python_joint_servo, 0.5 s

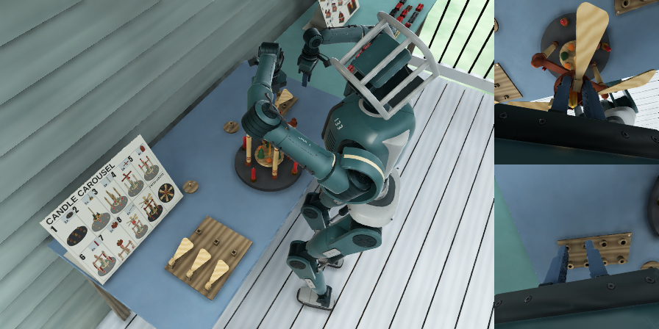R joints 99 95 -92 130 94 -96 44, 297 -382 183, 0 0 -100, 15 99 0, 28. L joints 120 3 -96 86 -58 90 37, 375 -64 308, -3 3 -100, -70 -71 0, 20. Torso joints 406. Base. Camera 120 934 1249, 20 -59 -78, -95 -32 0
right.servo_j([1.735, 1.655, -1.614, 2.276, 1.637, -1.674, 0.771])
right.gripper.move(0.028)
left.servo_j([2.100, 0.051, -1.677, 1.506, -1.011, 1.569, 0.641])
left.gripper.move(0.020)
torso.move(0.406)
base.move(0.000, 0.000, 0.000)

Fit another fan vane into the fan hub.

right.servo_j([1.736, 1.653, -1.614, 2.278, 1.638, -1.675, 0.775])
left.servo_j([2.141, 0.149, -1.629, 1.518, -0.986, 1.663, 0.538])
left.gripper.move(0.032)
